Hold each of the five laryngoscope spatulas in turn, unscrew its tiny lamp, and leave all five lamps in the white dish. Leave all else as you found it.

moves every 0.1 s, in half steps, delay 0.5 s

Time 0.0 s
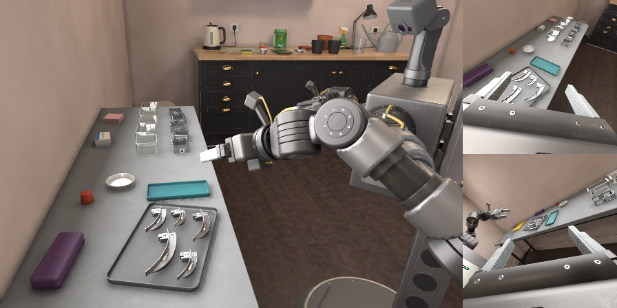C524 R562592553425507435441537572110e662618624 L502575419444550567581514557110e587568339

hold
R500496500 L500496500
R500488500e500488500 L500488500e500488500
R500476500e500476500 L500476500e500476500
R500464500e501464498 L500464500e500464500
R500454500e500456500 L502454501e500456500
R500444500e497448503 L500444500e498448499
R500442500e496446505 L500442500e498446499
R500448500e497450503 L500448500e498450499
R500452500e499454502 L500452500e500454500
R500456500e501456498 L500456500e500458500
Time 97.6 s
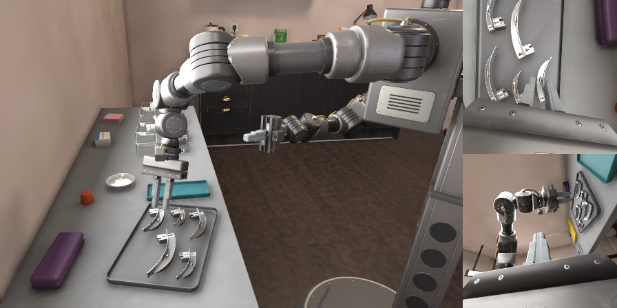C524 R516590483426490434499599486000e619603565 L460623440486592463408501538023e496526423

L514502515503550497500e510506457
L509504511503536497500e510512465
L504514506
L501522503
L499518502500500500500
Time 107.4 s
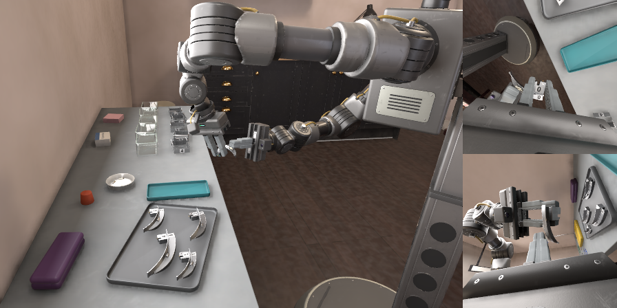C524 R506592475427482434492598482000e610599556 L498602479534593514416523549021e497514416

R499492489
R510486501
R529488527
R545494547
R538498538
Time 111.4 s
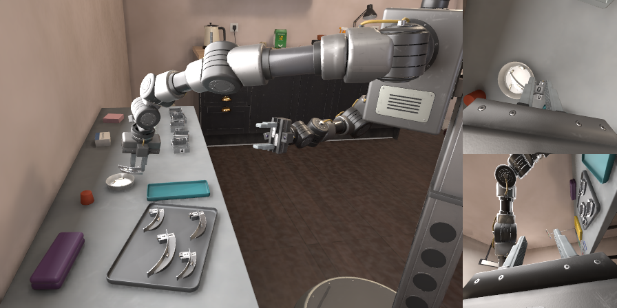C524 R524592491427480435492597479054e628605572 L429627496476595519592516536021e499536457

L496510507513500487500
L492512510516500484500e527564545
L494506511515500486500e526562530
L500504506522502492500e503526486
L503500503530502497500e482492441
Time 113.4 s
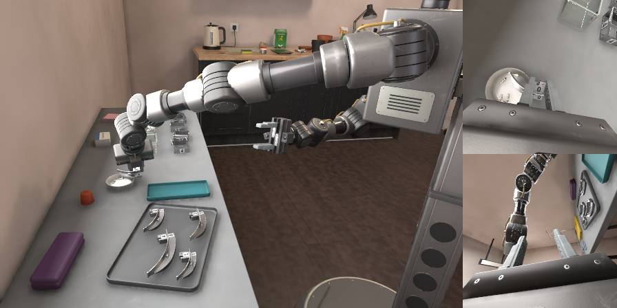C524 R524592491427480435492597479054e628605572 L428628498487585551593493536021e500546450

L550488432494442494500
L556498428494436494500
L557502424494434494500
L558504420494432494500
L558506420492432493500
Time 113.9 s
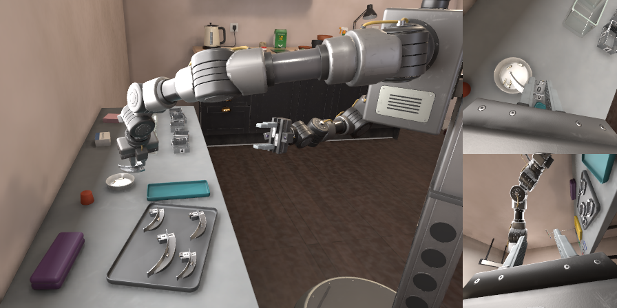C524 R524592491427480435492597479054e628605572 L432620492478586546584493553021e496535432

L560506421492430493500
L560508423492432493500
L560510421492432493500
L560514423492434491500e500498500
L558520427492438491500e498498506
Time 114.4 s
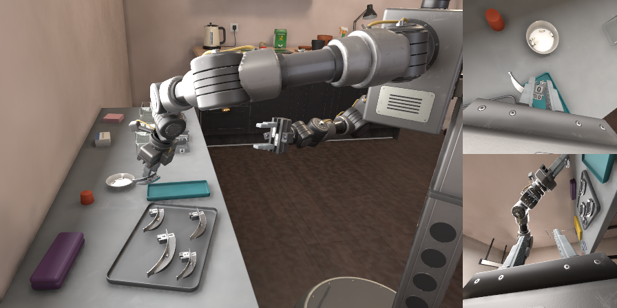C524 R524592491427480435492597479054e628605572 L447620471462590522537493593021e500533405

L551528435494444494500e498504506
L538544456495460496500
L520558477497480497500
L506554494
L502540501498500499510
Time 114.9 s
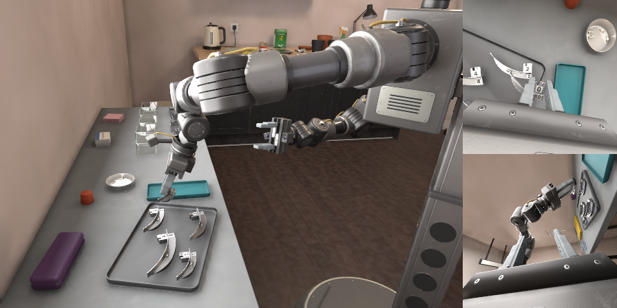C524 R524592491427480435492597479054e628605572 L460622453462592497486497599021e501533402

L501522503500500500504
hold
hold
hold
hold
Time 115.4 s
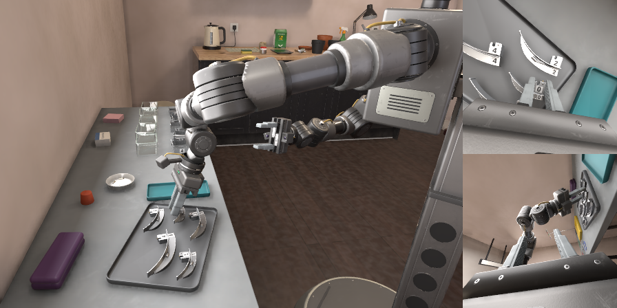C524 R524592491427480435492597479054e628605572 L467633446466593486464501593021e501538404

L500466500
L504430499500500500526
L518392497e496428482
L533378496500500500540e496404488
L537384496e496400492
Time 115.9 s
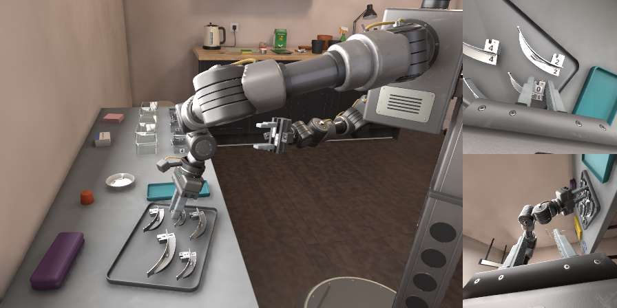C524 R524592491427480435492597479054e628605572 L467635446466593486463501593025e501539404

L533410496498500499500e501416498
L518452496
L507482498
hold
L500500500
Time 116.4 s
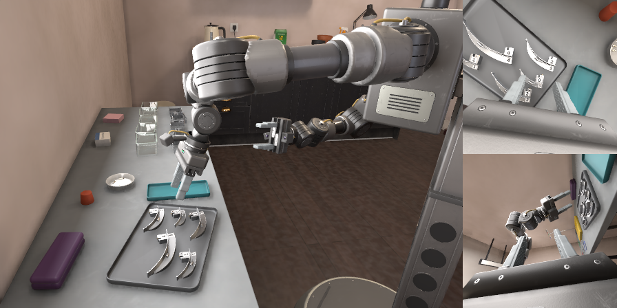C524 R524592491427480435492597479054e628604572 L471613446466593487464500593063e501527401

hold
hold
hold
hold
hold
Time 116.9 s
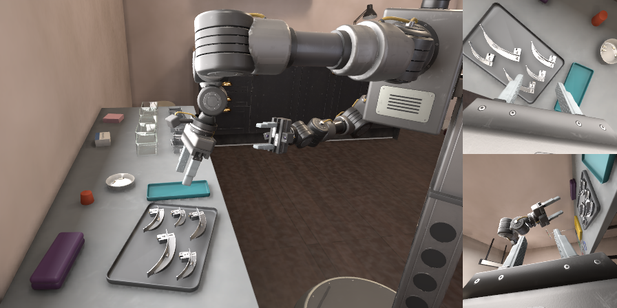C524 R524592490427480435492597479054e628605572 L474605445466593486464501593067e501516401

hold
hold
hold
hold
hold
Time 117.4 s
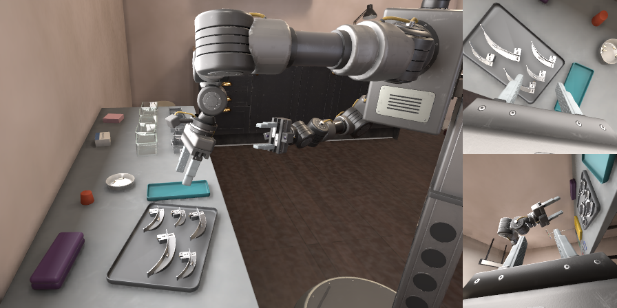C524 R524592491427480435492597479054e628605572 L474605445466593486464501593067e501516401

hold
hold
hold
hold
hold
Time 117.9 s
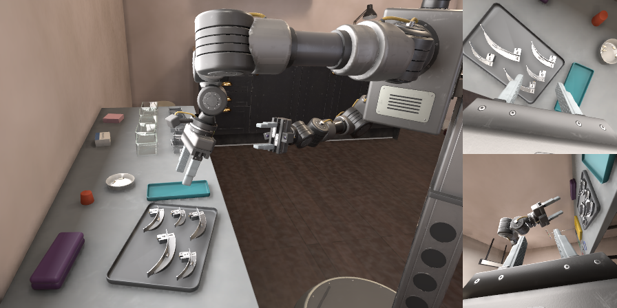C524 R524592491427480435492597479054e628605572 L474605445466593486464501593067e501516401

done
